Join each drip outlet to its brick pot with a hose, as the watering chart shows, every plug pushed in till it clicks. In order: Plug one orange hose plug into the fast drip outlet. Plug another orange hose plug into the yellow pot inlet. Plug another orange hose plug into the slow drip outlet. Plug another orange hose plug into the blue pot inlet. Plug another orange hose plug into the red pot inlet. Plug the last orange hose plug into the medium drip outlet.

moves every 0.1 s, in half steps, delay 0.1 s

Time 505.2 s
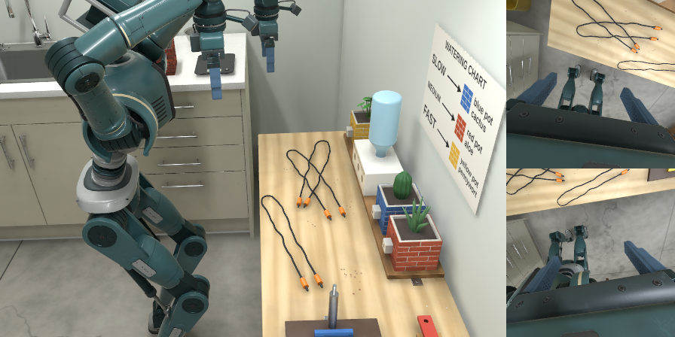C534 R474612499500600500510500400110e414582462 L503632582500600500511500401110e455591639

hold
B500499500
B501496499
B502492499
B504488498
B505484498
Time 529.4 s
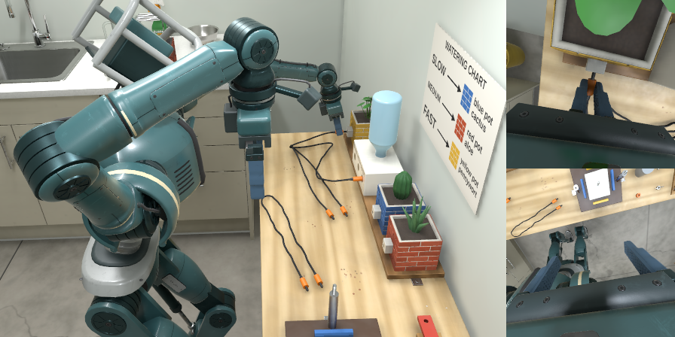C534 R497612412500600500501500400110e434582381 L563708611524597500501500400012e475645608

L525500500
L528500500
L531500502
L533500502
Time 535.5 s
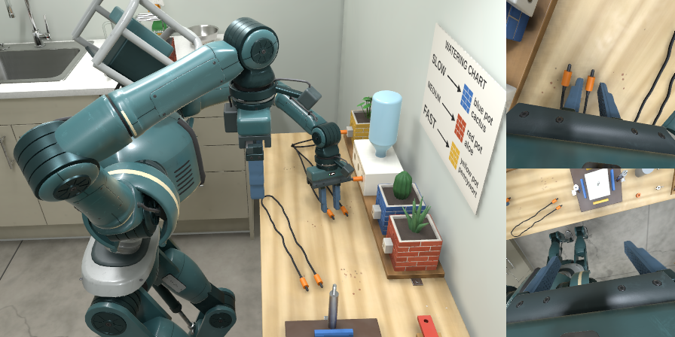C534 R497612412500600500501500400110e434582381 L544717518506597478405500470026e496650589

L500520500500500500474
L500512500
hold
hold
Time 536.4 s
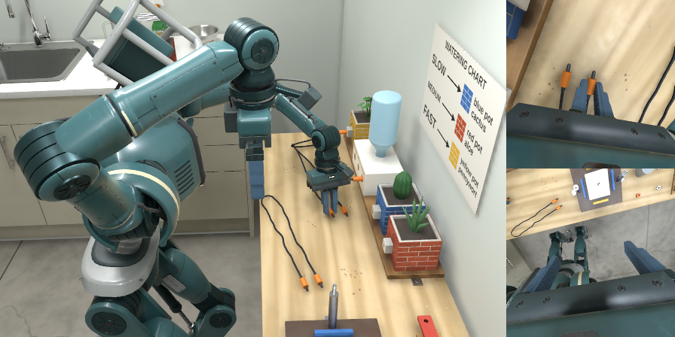C534 R497612412500600500501500400110e434582381 L544716518507597478405500469013e495649590

L509454533500460500500e486468522
L513452551500450500500
L515458571500444500500
L520466587500442500500
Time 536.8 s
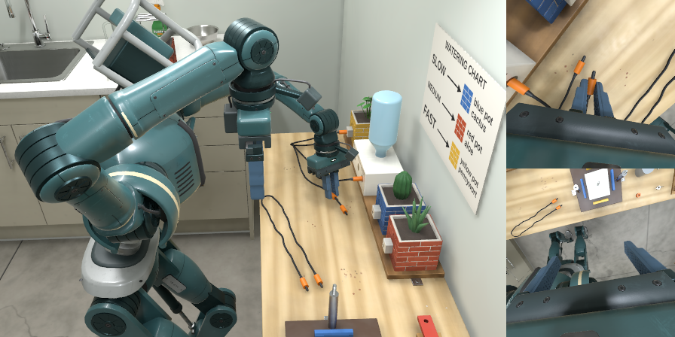C534 R497612412500600500501500400110e434582381 L547706527514597481419500441013e490643596

L522480600500442500500
L523490607502442501500
L524498605502442501500e465492529
L525506603500442500500e471494523
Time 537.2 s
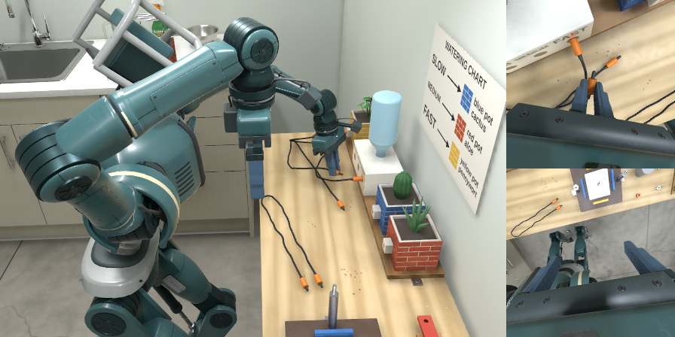C534 R497612412500600500501500400110e434582381 L551702549520597489453500412013e482642604

L526516593500446500500
L526524576500448500500
L523526552502458501500
L519524527502470501500
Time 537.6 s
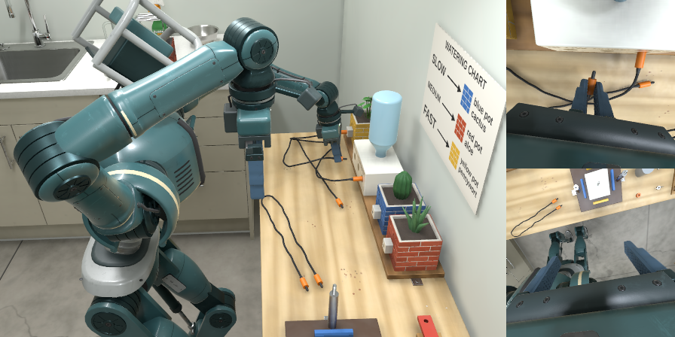C534 R497612412500600500501500400110e434582381 L557705567522597497491499400013e479643606

L514516512500484500500
L507508504500494500500
hold
hold
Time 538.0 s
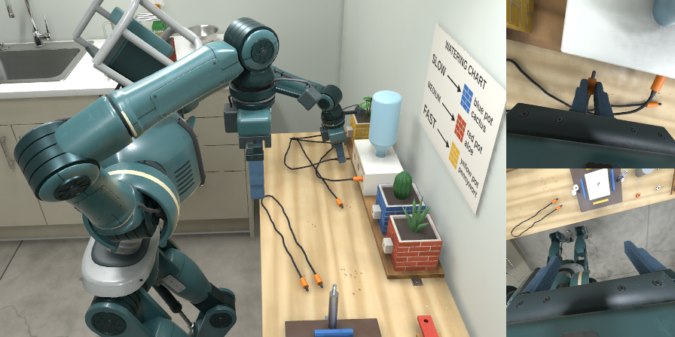C534 R497612412500600500501500400110e434582381 L559708569522598500502500400013e481644605

L499498502
L506498510500502496500
L513498519
L515500515
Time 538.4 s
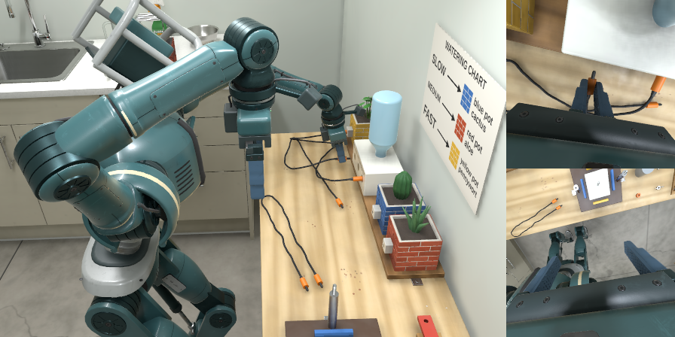C534 R497612412500600500501500400110e434582381 L560708571524597500501500400013e480644605

L513500505501500498500
L514500499
L516498500
L518500501
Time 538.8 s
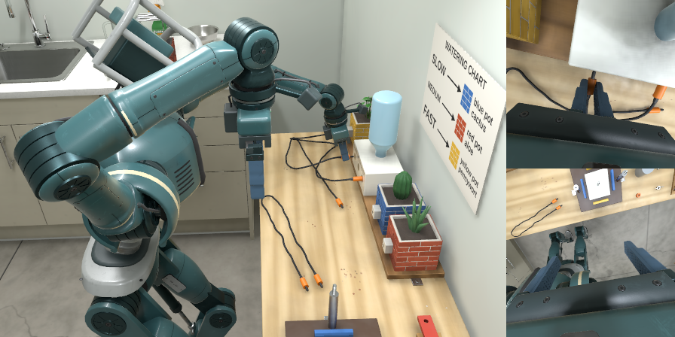C534 R497612412500600500501500400110e434582381 L563708572525597500501500400013e482645604

L522500501
L527500501
L530500501
L534500501
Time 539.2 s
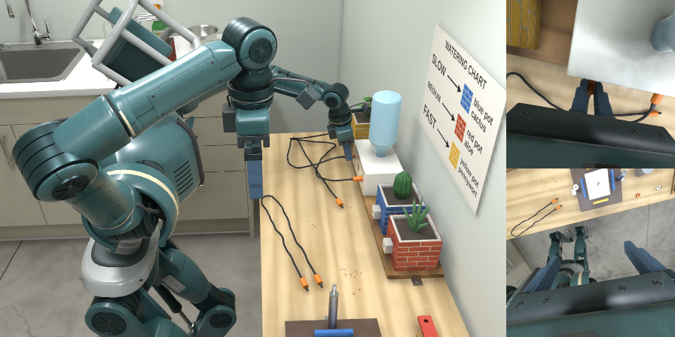C534 R496612412500600500501500400110e434582381 L565708572522598500501500400013e485645601

L537500503
L531500502
hold
L522500501
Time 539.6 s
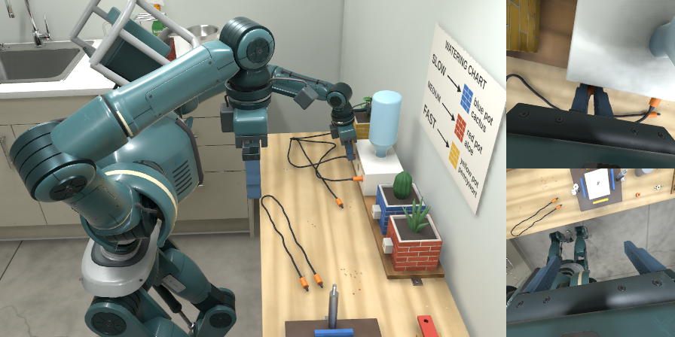C534 R496612412500600500501500400110e434582381 L566708572521598500501500400013e486645600

L511500501e493490508
L504500500e491494509
L497500501e487500511
L496500500e491500509
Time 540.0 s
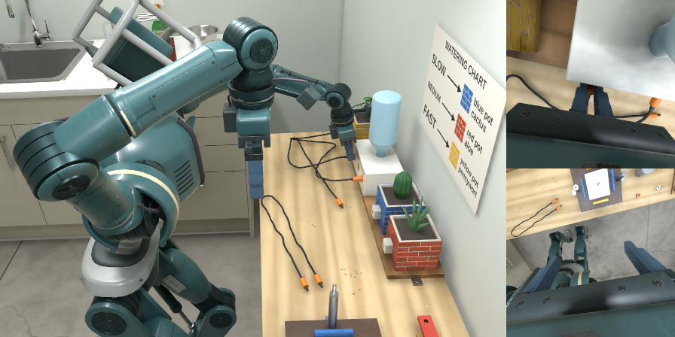C534 R497612412500600500501500400110e434582381 L566708572523597501501500400013e485644601

hold
hold
L500498500
hold
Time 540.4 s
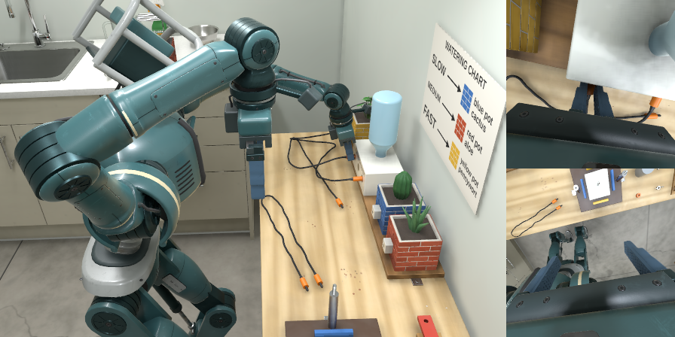C534 R497612412500600500501500400110e434582381 L566708572525597500501500400013e484644602

hold
hold
L500500500
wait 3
L500500500500500500513
hold
hold
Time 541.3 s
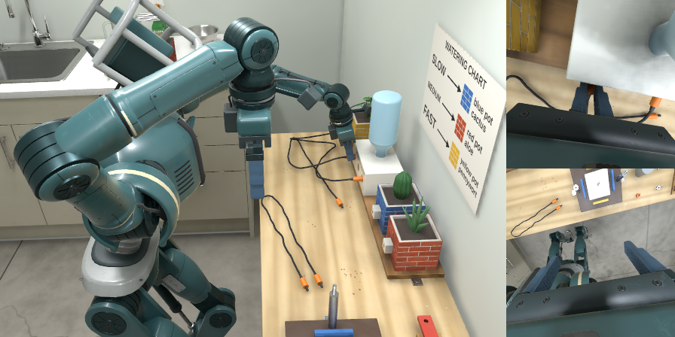C534 R497612412500600500501500400110e434582381 L566708572525597500501500400013e484644602

hold
hold
L494488499
L488470498500502500500
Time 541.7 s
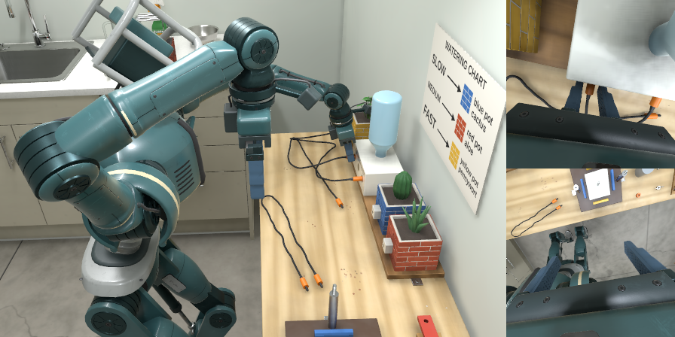C534 R497612412500600500501500400110e434582381 L566708572525597500501500400026e483644602

L484462496500512500500
L484468491500526500500
L483476481499538502500
L480478470499548502500
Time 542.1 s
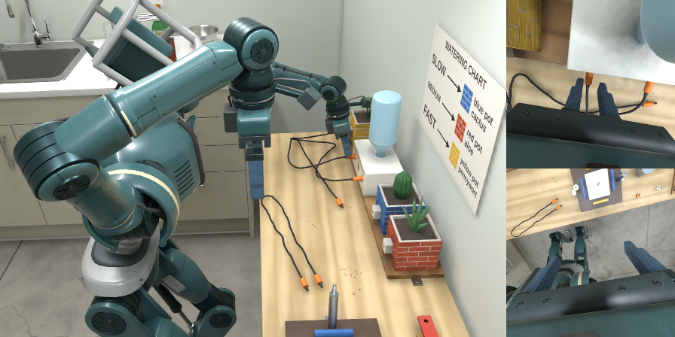C534 R497612412500600500501500400110e434582381 L563701571525597497488500401026e481642605

L477482455500554500500
L474488440502558501500
L475498426502558501500e513492489
L479504415500558500500
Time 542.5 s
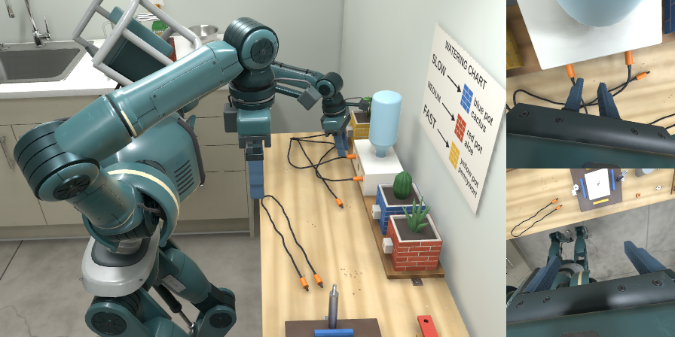C534 R497612412500600500501500400110e434582381 L558698562521597489454500411026e480642605

L480512409499558502500
L481520407501558503500
L485528416502556501500
L490532428500554500500
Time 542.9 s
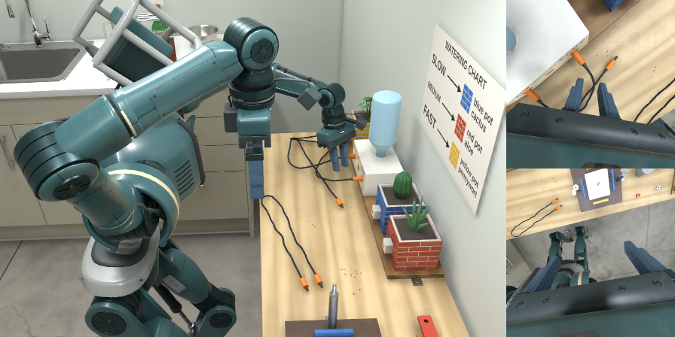C534 R497612412500600500501500400110e434582381 L554700542514597482420500440026e487642599

L493534448500548500500
L496532470500538500500
L498524487500526500500
hold
